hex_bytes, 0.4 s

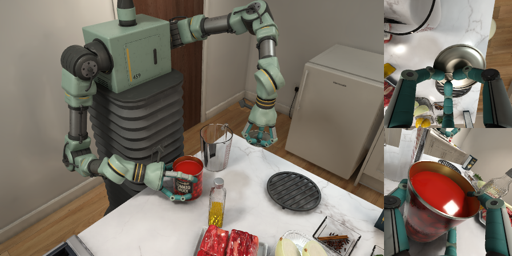R -6 697 691, 97 25 2, 2 1 -100, 101, tips 0 -82 145, 37 30 148, -33 33 148. L 232 617 800, 0 100 0, 33 0 94, 18, tips 0 18 132, 13 -8 134, -15 -8 134. Camera 764, 0 57 82, 100 0 0

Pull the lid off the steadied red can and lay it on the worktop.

8017FD8038008008006418008008008008008008008008007968CFBEA800800800FAC800800800800800800800800800
